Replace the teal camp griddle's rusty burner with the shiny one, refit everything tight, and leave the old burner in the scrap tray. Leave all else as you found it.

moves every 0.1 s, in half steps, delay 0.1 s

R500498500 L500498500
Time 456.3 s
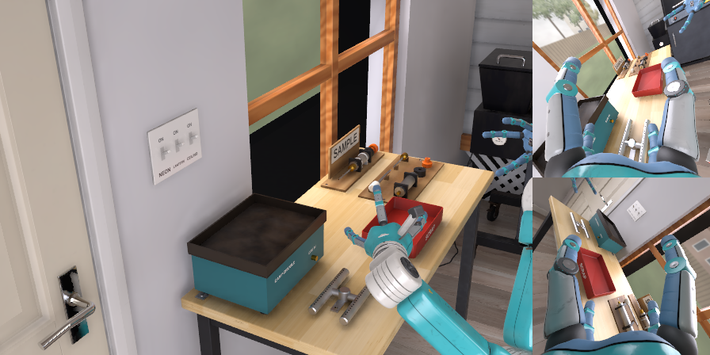C525 R639651608404506474474491596126t500427623i572500623m500572623r428500623e740700624 L552651517510507599596475492126t500573623i573500623m500427623r427500623e601694456

R500494500 L500494500
R501482498e504482505 L501482498e498490506
R501468498e508464506 L501468498e499476509
R501458498e508454506 L501458498e499464509
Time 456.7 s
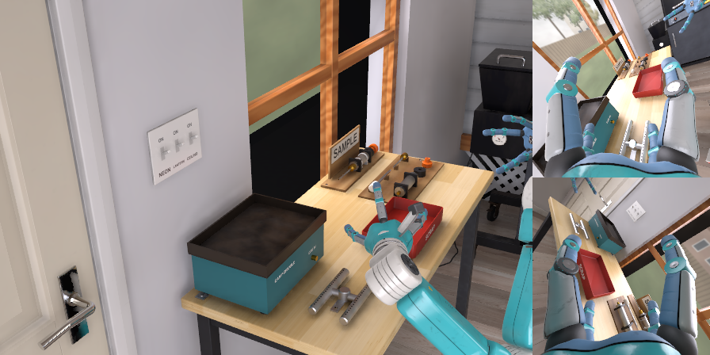C525 R639647608404506474474491596126t500427623i572500623m500572623r428500623e740696625 L552648517510507599597475492126t500573623i573500623m500427623r427500623e600691457

R500448500e501450508 L501450498e494460505
R500444500e497450510 L500446500e492458504
R500452500e501454506 L500452500e495460504
R500458500e504456501 L500458500e500462503
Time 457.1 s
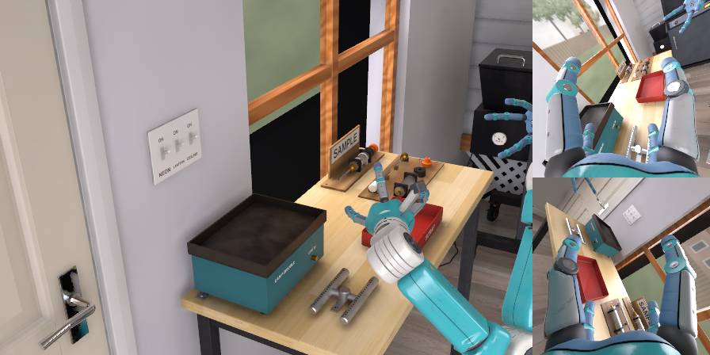C525 R639637608404506474474491596126t500427623i572500623m500572623r428500623e740685627 L552637517511507599597475492126t500573623i573500623m500427623r427500623e599682458

R500456500e504456501 L500456500e500460503
R501458498e506456502 L500456500e500460503
R500458500e505456503 L500456500e500462503
R502458501e503456502 L501458498e500462503
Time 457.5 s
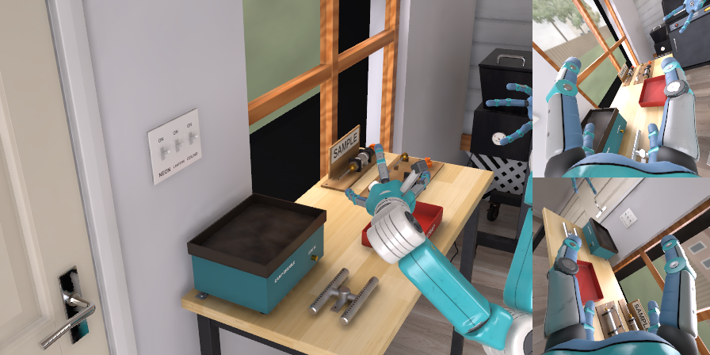C525 R639628608404506474474491596126t500427623i572500623m500572623r428500623e741676628 L551628517510507599596475492126t500573623i573500623m500427623r427500623e598673458

R500458500e504458501 L501460498e502464504
R501458498e504458501 L500460500e501462506
R501464498e508458499 L500462500e504464505
R500474500e513466495 L500474500e507470507
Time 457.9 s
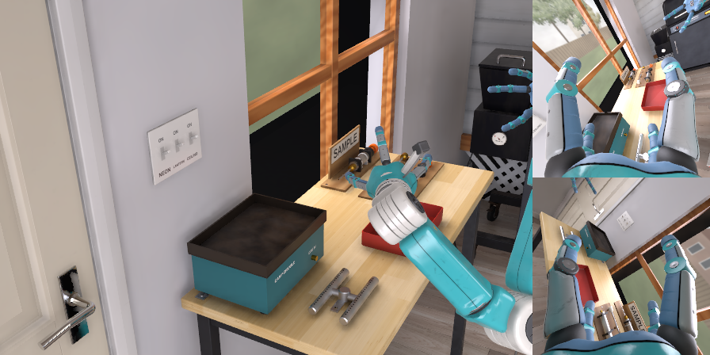C525 R639619608404506474474491596126t500427623i572500623m500572623r428500623e742666628 L551620517510507599596475492126t500573623i573500623m500427623r427500623e599665459

Re510482497
hold
hold
hold
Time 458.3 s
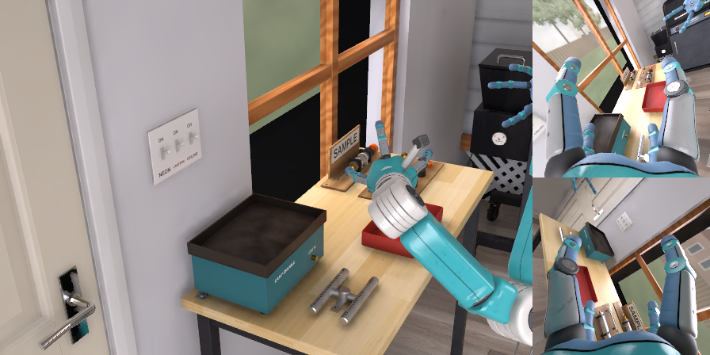C525 R639618608404506474474491596126t500427623i572500623m500572623r428500623e743664627 L551619517510507599596475492126t500573623i573500623m500427623r427500623e599663460

hold
R501496498 B501500501
B508500506
L500496500 B521500516
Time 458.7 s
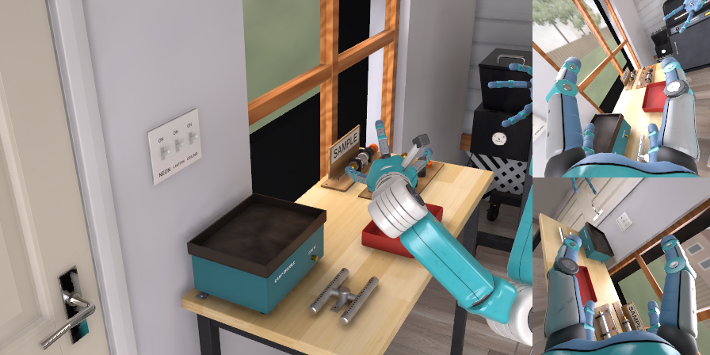C525 R638618608404506474473490596126t500427623i572500623m500572623r428500623e742664629 L551618517510507599597475492126t500573623i573500623m500427623r427500623e599663461

B535501528
B546501538
L497500505 B554501543
L504498498 B557501548
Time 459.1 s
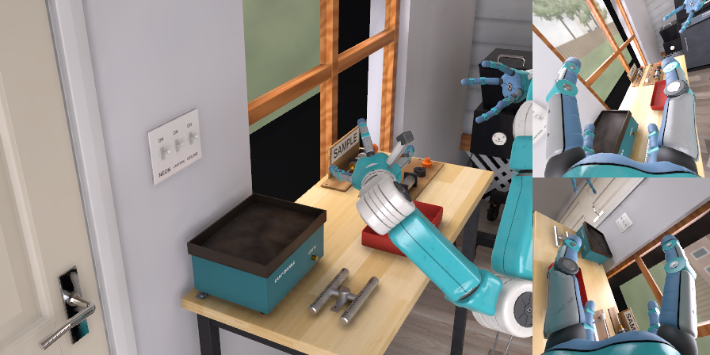C525 R619618619406506465465491593126t500427623i572500623m500572623r428500623e721664648 L541618520501507600597475501126t500573623i573500623m500427623r427500623e594663468

B556502546
B550503541
B540503532
R505496496 B527504514
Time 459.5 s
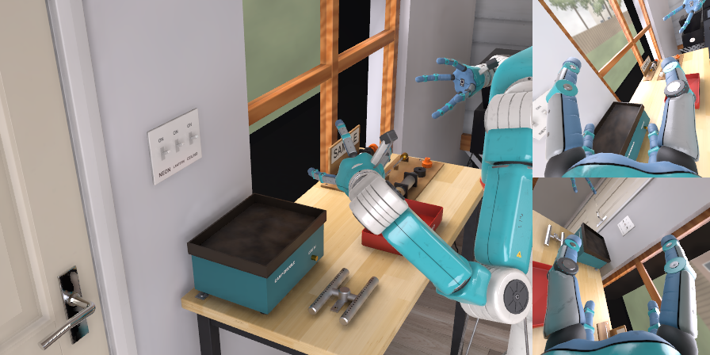C525 R596618628412506453452491587126t500427623i572500623m500572623r428500623e694664671 L533619519487507599596475514126t500573623i573500623m500427623r427500623e593663475

L504496498 B512505498
L503496495
hold
hold
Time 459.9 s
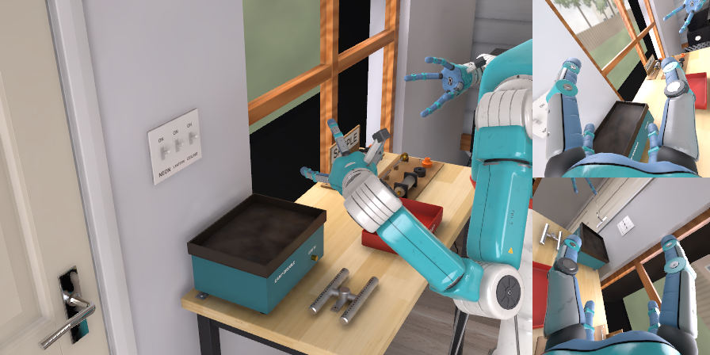C525 R595618629412506453453490588126t500427623i572500623m500572623r428500623e692664672 L531618521488507599596475514126t500573623i573500623m500427623r427500623e590663477

hold
R499498502
hold
hold
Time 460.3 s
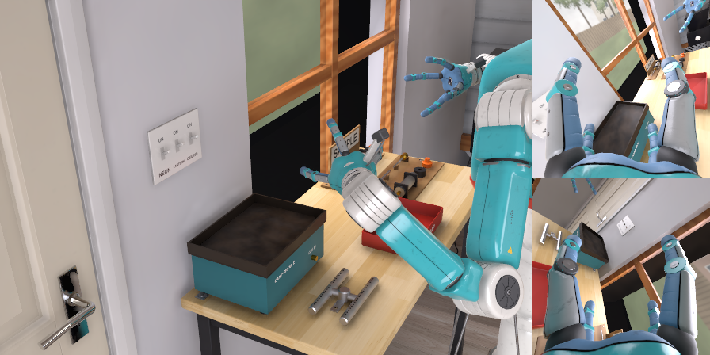C525 R595618630412506453453491588126t500427623i572500623m500572623r428500623e692664673 L530619522488507599596475514126t500573623i573500623m500427623r427500623e590663477

hold
hold
L495508511493498490500t500496500i496500500m500504500r504500500 B500500500
L490516520487496481500t500488500i488500500m500512500r512500500
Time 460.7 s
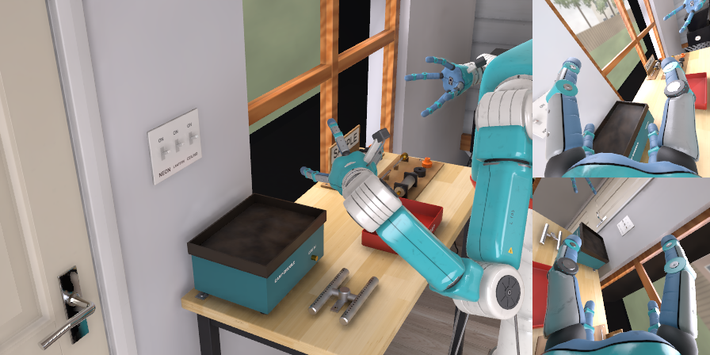C525 R595618630412506453453491588126t500427623i572500623m500572623r428500623e692664673 L530619523488509599595473515126t500572623i572500623m500428623r428500623e590663476

L487520525483496476500t500488500i488500500m500512500r512500500
L487522525481494474500t500490500i489500500m500511500r511500500
L489524526481492474500t500493500i489500500m500511500r511500500
L489524526483492476500t500495500i489500500m500511500r511500500
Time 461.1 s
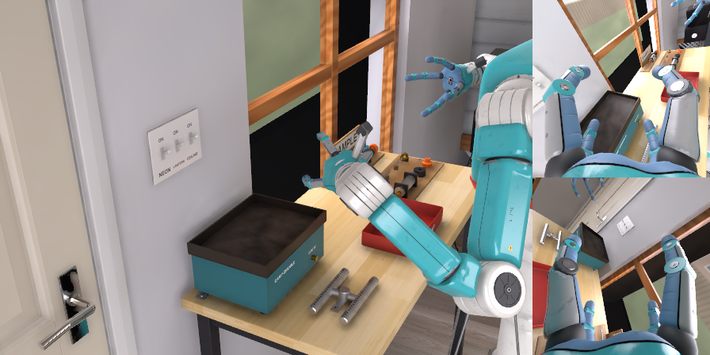C525 R595618630412506453453491588126t500427623i572500623m500572623r428500623e692664673 L527625528487525596588458523102t500558624i557500624m500443624r443500624e588659472

L487522525482492477500t500495500i489500500m500511500r511500500
L488524523480490476500t500495500i489500500m500511500r511500500
L489524522480488476500t500493500i489500500m500511500r511500500
L489522519482486477500t500492500i488500500m500512500r512500500
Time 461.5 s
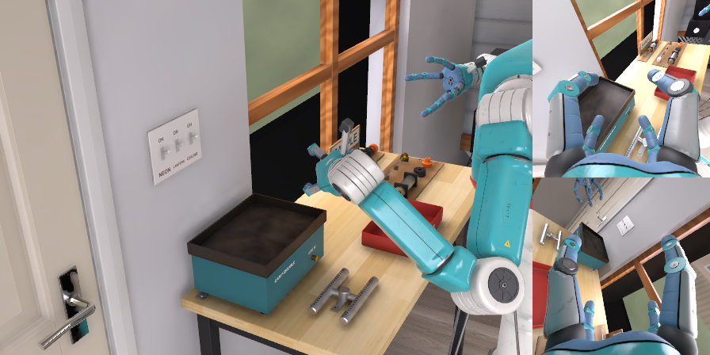C525 R595618630412506453453491588126t500427623i572500623m500572623r428500623e692664673 L525631533486541590577447536083t500552624i544500624m500456624r456500624e586655469

L490522517482484480500t500491500i488500500m500512500r512500500
L490524517481484482500t500491500i488500500m500512500r512500500
L488524516481482482500t500490500i488500500m500512500r512500500
L490522515481480482500t500488500i494500500m500506500r506500500
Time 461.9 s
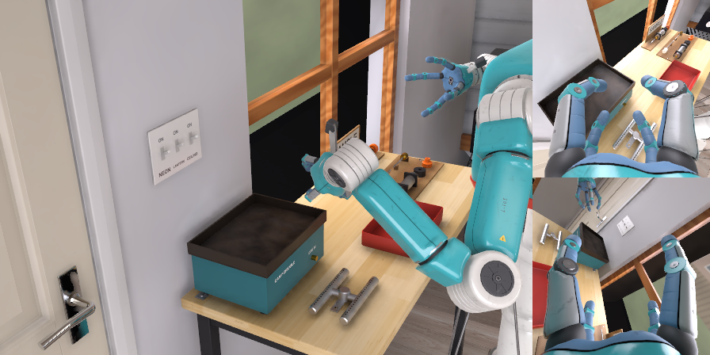C525 R595618630412506453453491588126t500427623i572500623m500572623r428500623e692664673 L522637537482555582563443552058t500540624i531500624m500469624r469500624e582651466

L491522513483480483500t500487500i495500500m500505500r505500500
L489522512483478483500t500495499i497500499m500503499r503500499
L489520512483476486500t500490496i482500493m500518493r518500493
L490518510484476488500t500496500i499500500m500501500r501500500
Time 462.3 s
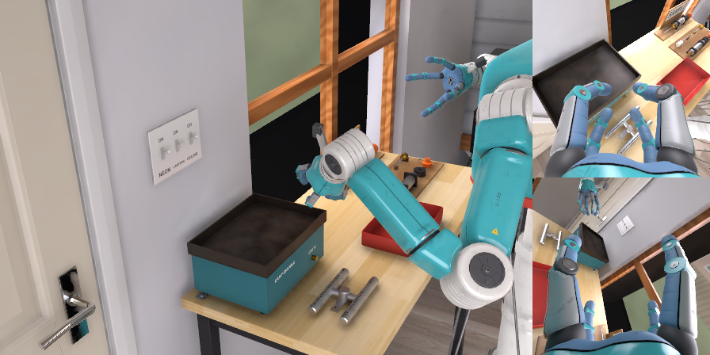C525 R595618630412506453453491588126t500427623i572500623m500572623r428500623e692664673 L519643540477568570546444569039t500529622i524500622m500476622r476500622e578646464

L490518507485474490500t500491498i489500496m500511496r511500496
L490516507485474490500t500484494i482500491m500518491r517500491e479492505
L490514507486472492500t500501501i506500502m500494502r494500502
L489514505487470493500
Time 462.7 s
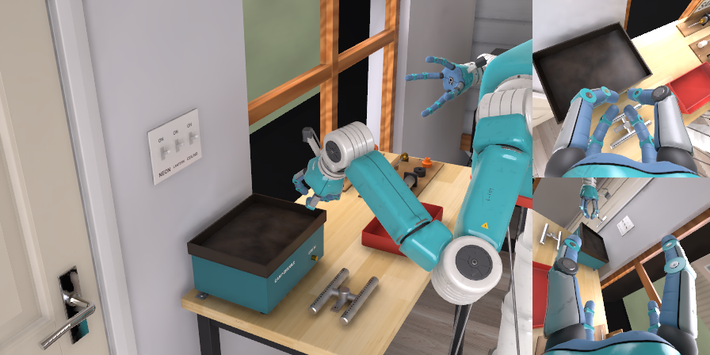C525 R595618630412506453453491588126t500427623i572500623m500572623r428500623e692664672 L517647541470576557527449582013t500516619i510500617m500490617r490500617e574644465

L490514503488470496500
L490510503490470497500
L490508503493470500500
L490508503493470503500
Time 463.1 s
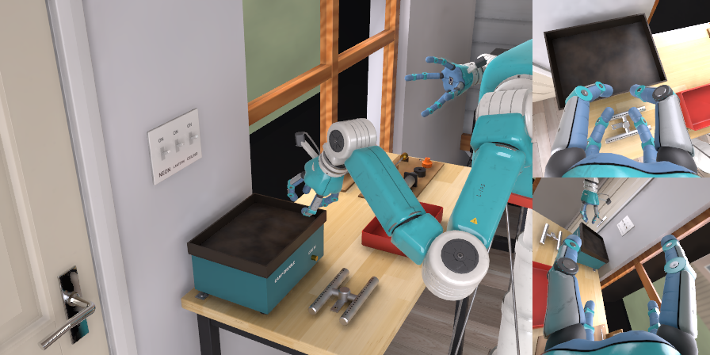C525 R595618630412506453453491588126t500427623i572500623m500572623r428500623e692664672 L514650542460581543506455589037t500526623i525500623m500475623r475500623e570643466

L490508503495468504500
L490512503495470504500
L489528505498480503500
L489542505499490502500
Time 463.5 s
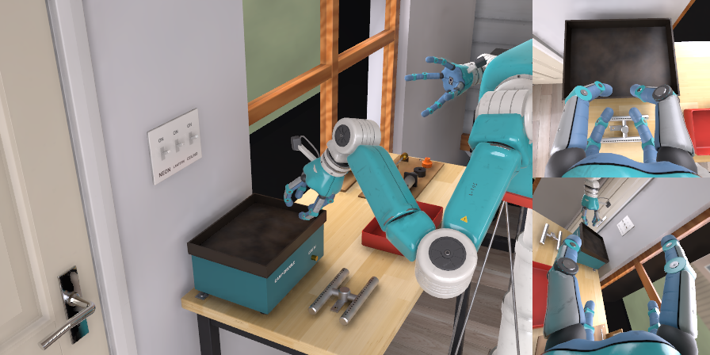C525 R595618630412506453453491588126t500427623i572500623m500572623r428500623e692664672 L512654543451581532489458590038t500526623i526500623m500474623r474500623e568644469

L490546503499496502500
L493538503
L496522502500500500500
L499508502
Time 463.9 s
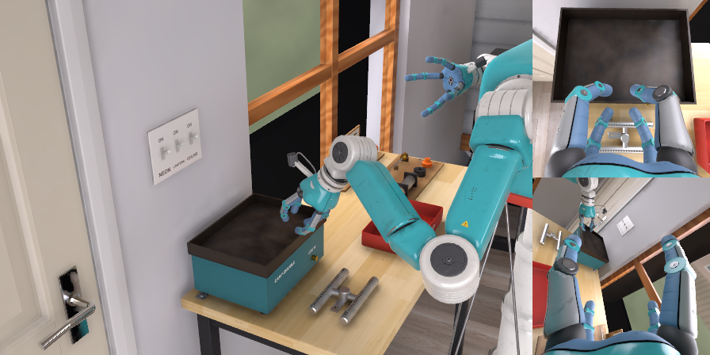C525 R595618630412506453453491588126t500427623i572500623m500572623r428500623e692664672 L510663543450581530487458590038t500526623i526500623m500474623r474500623e570647469

L500500500
hold
hold
hold
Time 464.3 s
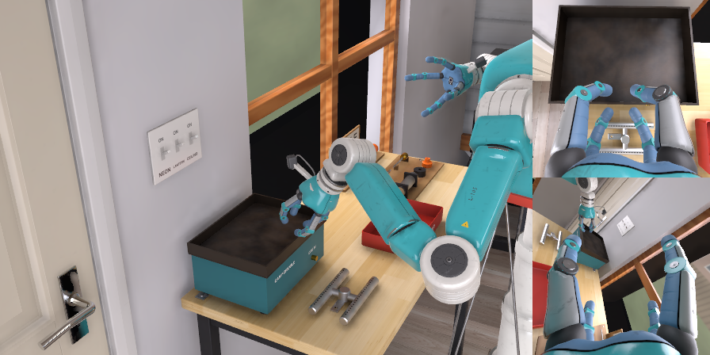C525 R595618630412506453453491588126t500427623i572500623m500572623r428500623e692664672 L510663543450581530487458590038t500526623i526500623m500474623r474500623e571647470

hold
hold
L501496498
L501494498
